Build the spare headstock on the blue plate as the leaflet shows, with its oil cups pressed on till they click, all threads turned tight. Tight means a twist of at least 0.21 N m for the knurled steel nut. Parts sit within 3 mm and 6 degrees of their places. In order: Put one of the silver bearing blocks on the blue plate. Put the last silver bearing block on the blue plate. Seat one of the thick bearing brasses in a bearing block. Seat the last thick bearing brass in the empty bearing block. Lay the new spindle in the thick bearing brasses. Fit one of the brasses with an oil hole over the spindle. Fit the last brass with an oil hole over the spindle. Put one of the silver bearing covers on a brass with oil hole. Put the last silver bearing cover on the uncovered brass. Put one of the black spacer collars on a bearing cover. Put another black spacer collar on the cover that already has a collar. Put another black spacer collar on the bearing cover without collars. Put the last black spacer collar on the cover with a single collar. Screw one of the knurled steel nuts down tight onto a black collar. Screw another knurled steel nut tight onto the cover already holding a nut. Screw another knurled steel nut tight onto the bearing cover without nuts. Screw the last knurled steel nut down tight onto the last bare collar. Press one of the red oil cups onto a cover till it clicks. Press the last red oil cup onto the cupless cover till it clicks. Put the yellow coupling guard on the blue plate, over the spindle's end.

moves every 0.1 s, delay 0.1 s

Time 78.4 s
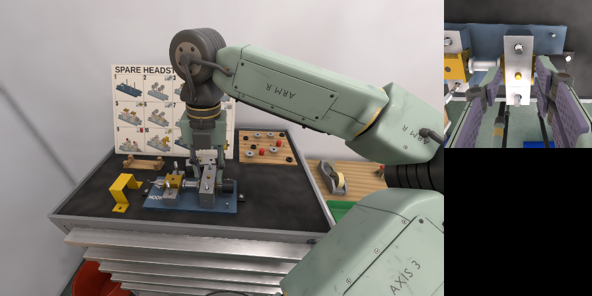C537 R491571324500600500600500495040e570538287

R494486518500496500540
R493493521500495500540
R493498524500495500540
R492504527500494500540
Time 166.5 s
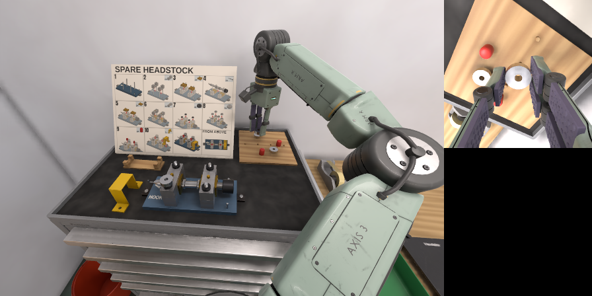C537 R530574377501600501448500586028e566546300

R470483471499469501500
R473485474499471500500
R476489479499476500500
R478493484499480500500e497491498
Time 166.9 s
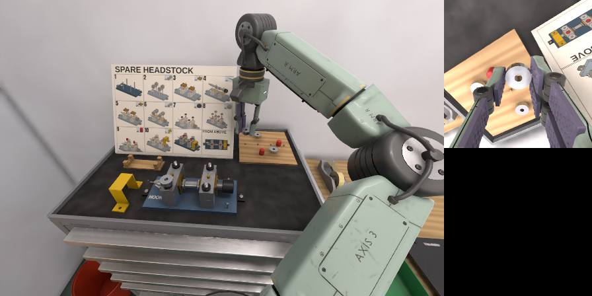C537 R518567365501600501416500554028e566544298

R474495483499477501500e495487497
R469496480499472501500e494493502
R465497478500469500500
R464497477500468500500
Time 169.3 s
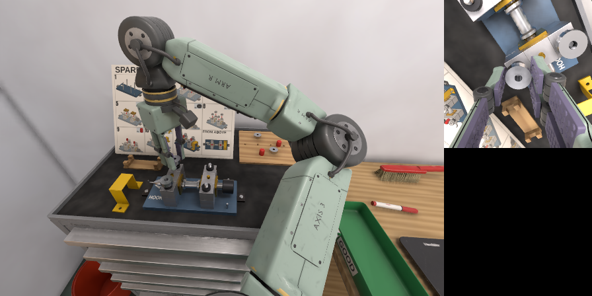C537 R470569333500600500440500420028e549548316

R500502500500542500500e507477482
R500503500500552500500
R500503500500554499500
R500503500500555499500e502483486
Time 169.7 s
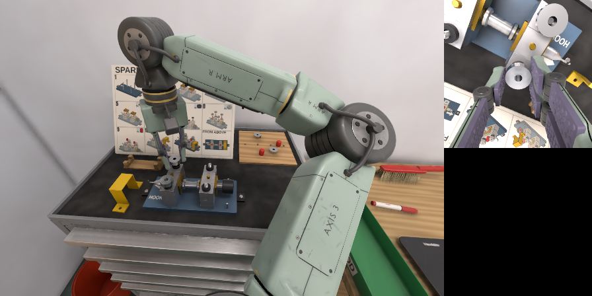C537 R470569333500600500405500468028e551540310

R500502500500554500500e501494495
R500502500500554500500e500497498
R499502500500555500500e500497498
R499502500500554500500e500500500
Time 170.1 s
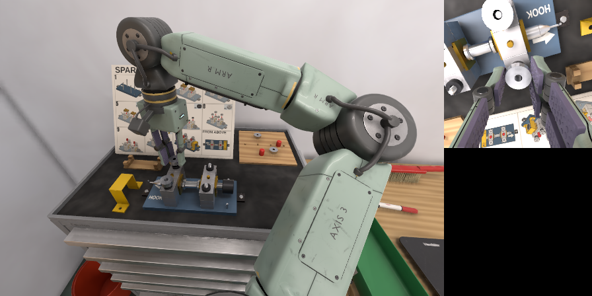C537 R470569333500600500411500545028e552535306

R499502500500554500500e500502501
R499502500500554500500e500500500
R499502500500555500500e500502501
R499503500500554500500e500503502
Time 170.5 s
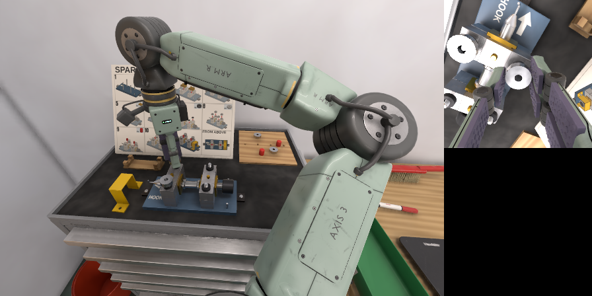C537 R470569333500600500460500592028e552535306

R499502501500555500500e500504503
R500502501500555500500e500502502
R500502501500554500500e501500500
R500502501500555500500e501499499
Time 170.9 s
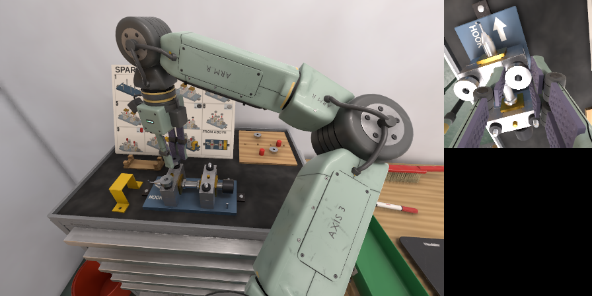C537 R470569333500600500537500593028e551536307

R500502501500554500500e500501500
R500502501500554500500e500502501
R500502501500554500500e501500499
R500502501500555500500e501499499
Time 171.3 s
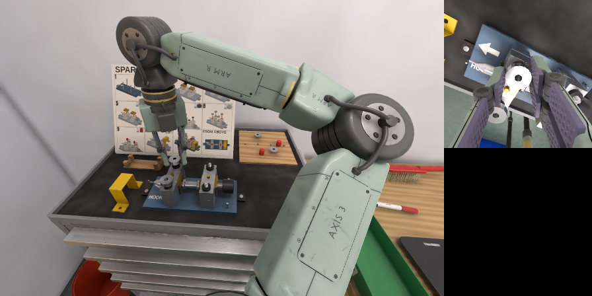C537 R470569333500600500596500529028e551536307

R500502501500555500500e501501500
R500503501500554500500e501502501
R501503501500553500500e501500499
R501502501500553500500e501499498
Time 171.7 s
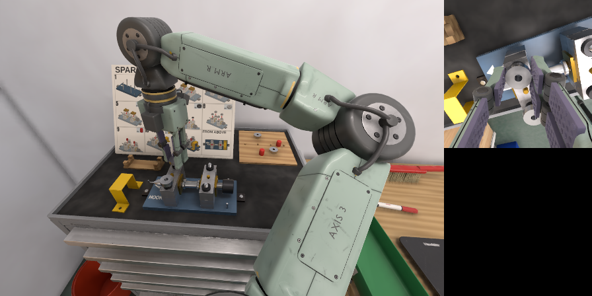C537 R470569333500600500588500452028e551535307

R501502500500554500500e501501500
R501502500500554500500e501493494
R501502500500551500500
R500502500500533500500
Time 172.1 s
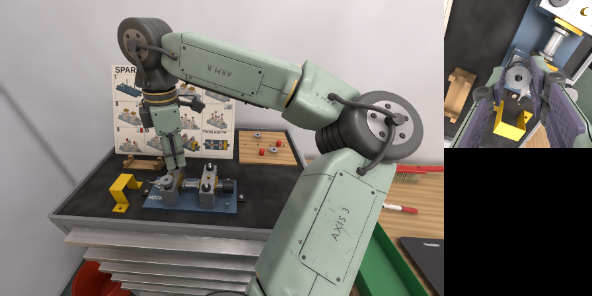C537 R470569333500600500529500404028e552534305

R500502500500513499500
hold
hold
R501503500500500500510
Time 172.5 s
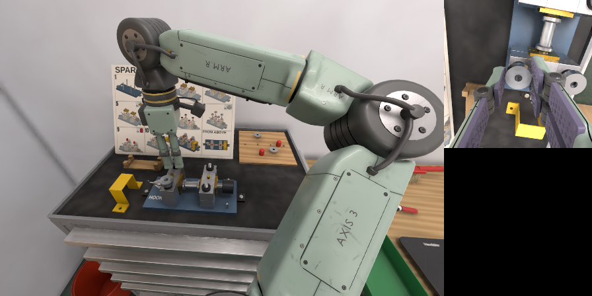C537 R470569333500600500509500400028e552529301

R501503500500500500507
hold
hold
R499499500500496500500
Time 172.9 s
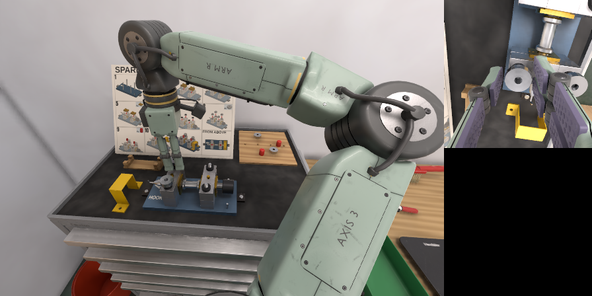C537 R470570333500600500509500400035e552530301

R499498500500477500500e499514513
R499498500500456500500
R499499501500445500500
R500500500500445500500e495530525
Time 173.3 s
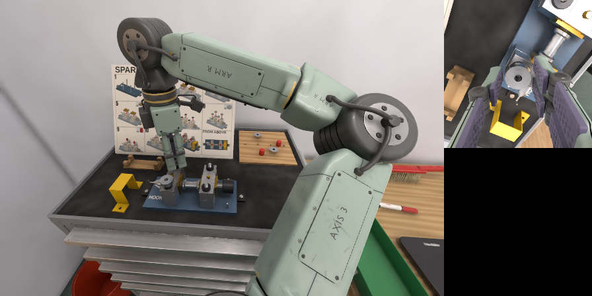C537 R470569333500600500550500413035e552535306

R500501500500443500500e496523518
R500501500500444500500e497511508
R500500499500444499500e498503503
R499500499500444500500e499499500
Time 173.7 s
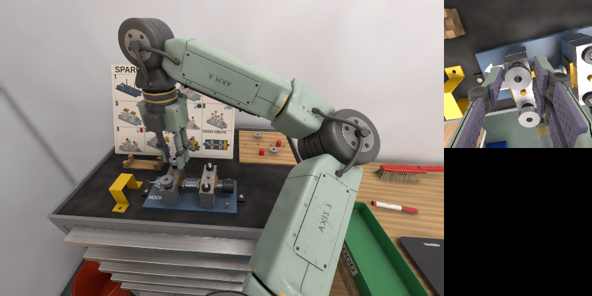C537 R470569333500600500598500479035e550544313

R499500500500444500500e500498499
R500500500500444500500e501496497
R500500500500442500500e500498499
R500500500500442500500e501501500
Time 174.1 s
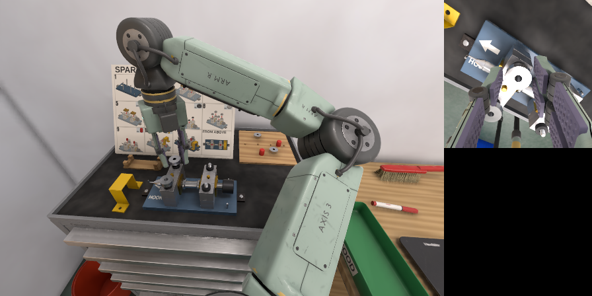C537 R470569333500600500581500559035e550544313

R500500500500444500500e501501500
R500500500500444500500e501499499
R500500499500444500500e500501501
R500500499500443500500e500502501
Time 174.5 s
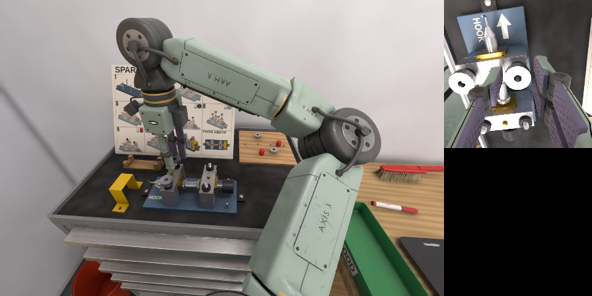C537 R470570333500600500511500599035e550544313

R500500500500443500500e500501500
R501500501500444500500e501500499
R501500500500445500500e500501501
R500500500500444500500e501499499
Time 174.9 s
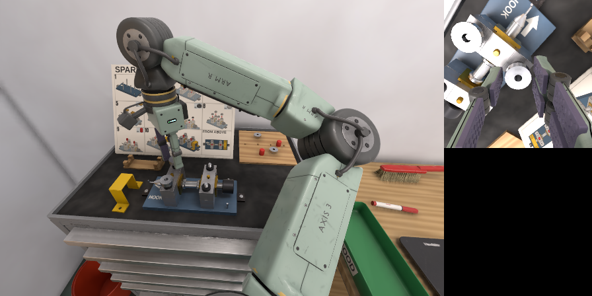C537 R470569333500600500434500575035e550544313

R500500500500443500500e500498499
R500500500500444500500e500498498
R500500500500444500500e500498499
R500500501500445500500e499501501
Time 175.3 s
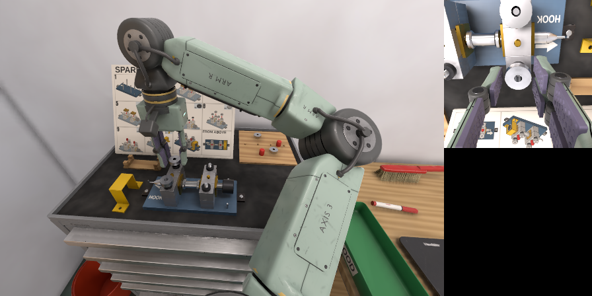C537 R470569333500600500400500501035e551544313

R500500501500443500500e499503503
R500500500500444500500e498504503
R500500500500443499500e497507506
R500500500500447499483
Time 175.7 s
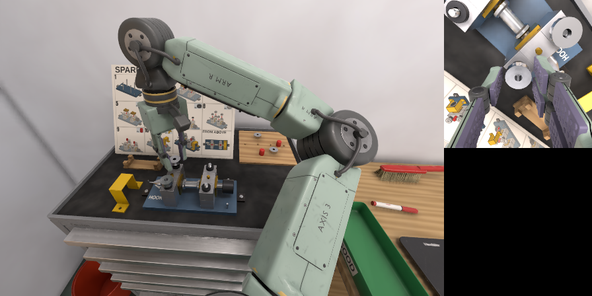C537 R470569333500600500432500427035e550545314

R500500500500466500500
hold
hold
hold
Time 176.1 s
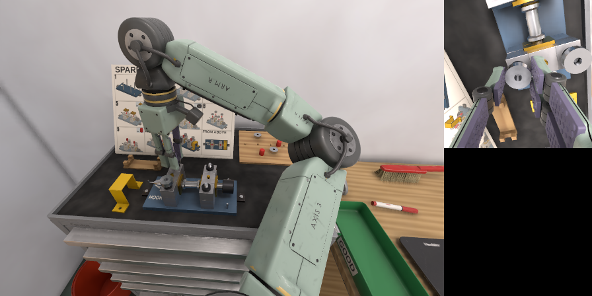C537 R470569333500600500466500406028e549550317

hold
R501500500500504500500
R501500500500523500500e505486490
R501500500500544499500
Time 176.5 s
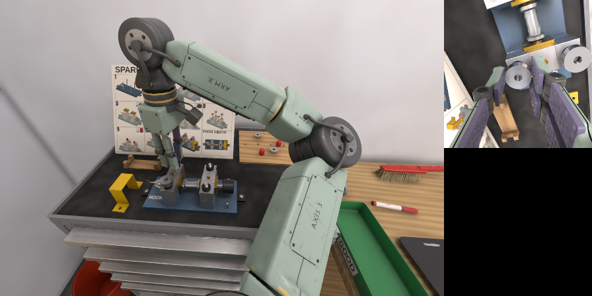C537 R470569333500600500461500408028e549550317

R501500500500554499500
R501500500500556500500e506469475
R501500500500557500500e504476480
R500500499500558500500e501486489
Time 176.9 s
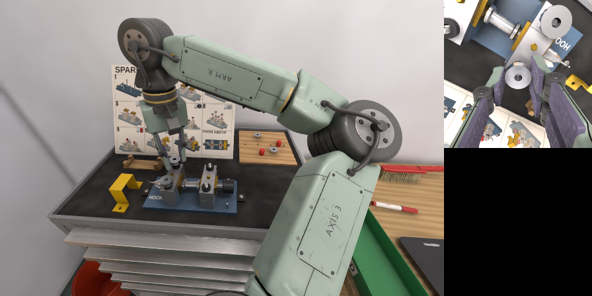C537 R470570333500600500407500463028e552539309

R500500499500557500500e500497498
R500500499500557500500e499500500
R500500499500557500500e499501501
R500500500500556500500e500500500
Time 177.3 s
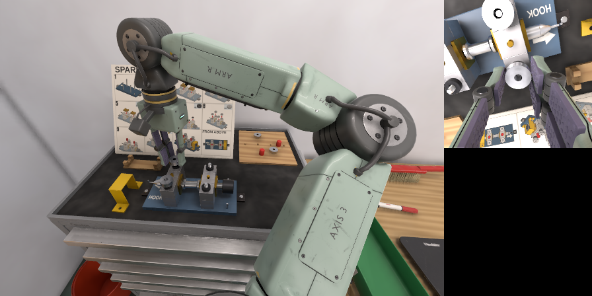C537 R470569333500600500410500544028e552535306

R500500500500556500500e500497498
R500500500500557500500e500499500
R499500500500556500500e499500501
R499500500500556500500e499501501
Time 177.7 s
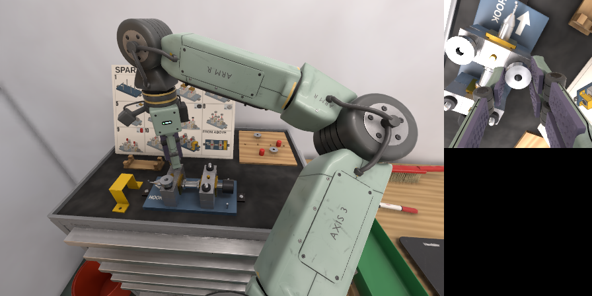C537 R470570333500600500472500596028e552535306

R499500500500557500500e500500500
R499500500500556500500e500503502
R499500500500557500500e500501501
R499500500500557500500e500498499
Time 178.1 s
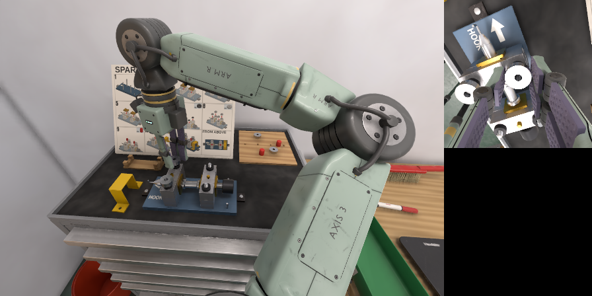C537 R470570333500600500544500590028e552535306

R499500501500557500500e500498499
R500500501500556500500e500500500
R500500501500556500500e500503502
R500500501501557500500e501501500
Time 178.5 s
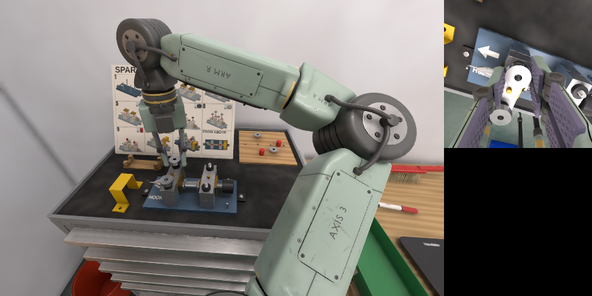C537 R470570333500600500598500518028e552535306

R500500501501557500500e500498498
R500500501500558500500e500499499
R500500501500558500500e500503502
R500500501500557500500e501498498
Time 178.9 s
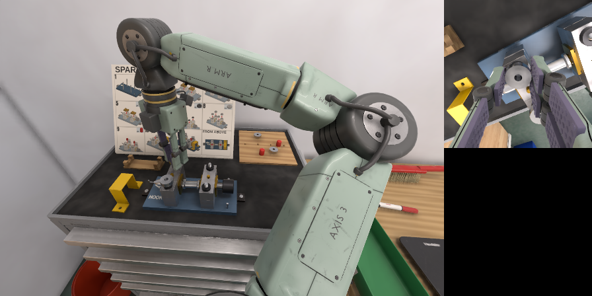C537 R470570333500600500578500438028e552535306

R500500501500556500500e501493495
R501500501501552500500e501486488
R501500501500532500500
R501500500500512499500
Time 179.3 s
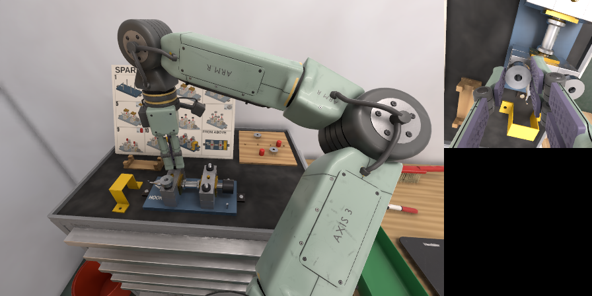C537 R470570333500600500514500401028e552533304

hold
R501500500500500500500
R501500500500500500510
R501500500500500500507
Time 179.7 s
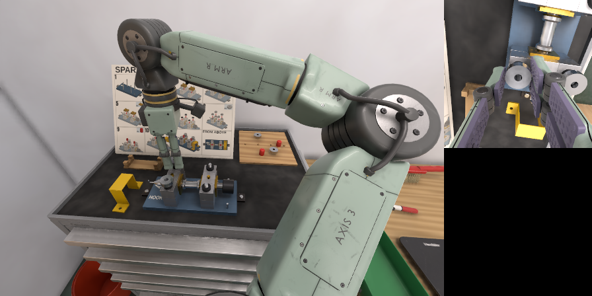C537 R470570333500600500509500400028e552531302

R500500500
hold
R499500500500496500500
R500500500500477500500
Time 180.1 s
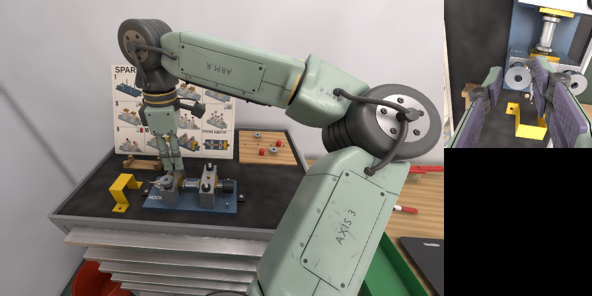C537 R470570333500600500509500400035e552531302

R500500500500456500500e499525521
R500501501500446500500
R499501501500444500500
R499500500500444500500e495518515
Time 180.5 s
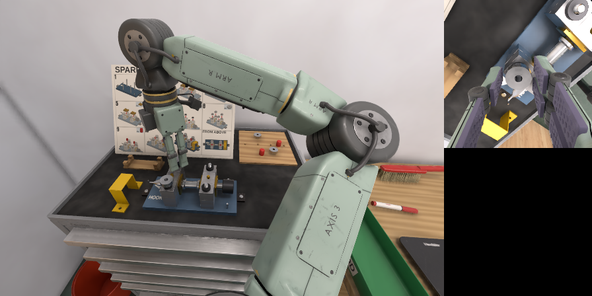C537 R470570333500600500567500426035e552539309

R500500499501443500500e497507506
R500500499501444499500e499502502
R500500500500443500500e499501501
R500500500500444500500e500500500
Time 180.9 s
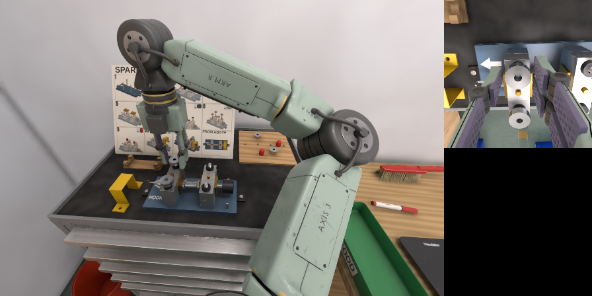C537 R470570333500600500600500500035e550545314

R500500500500444500500e500499499
R500500500500444500500e501496497
R500500500500444500500e500497498
R500500499500442500500e500500500
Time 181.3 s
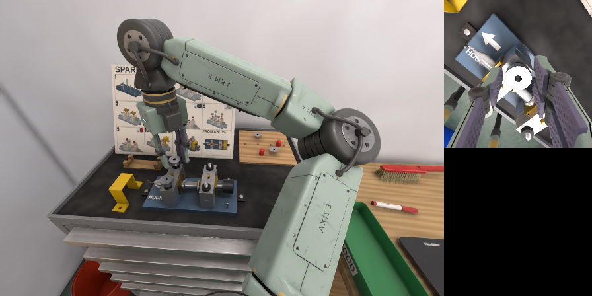C537 R470570333500600500568500574035e550544313

R500500499500443500500e500500500
R500500500500443500500e500498499
R500500500500445500500e500501501
R500500500500444500500e499503502
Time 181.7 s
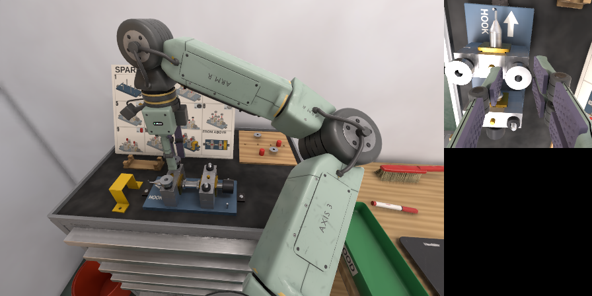C537 R470570333500600500490500600035e551544313

R500500500500443500500e500501500
R501500500500443500500e500499499
R501500500500443500500e500501501
R500500500500443500500e500499500
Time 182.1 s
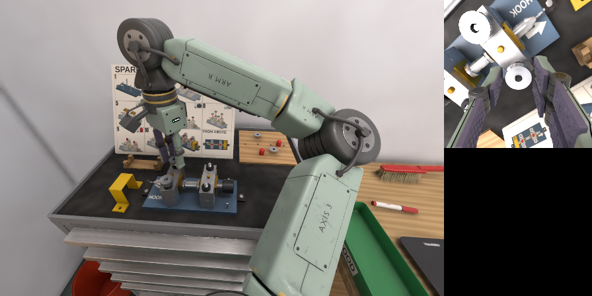C537 R470570333500600500420500559035e551544313

R500500501500444500500e500498499
R500500500500444500500e500497498
R500500500500443500500e500498499
R500500500500443500500e498504503
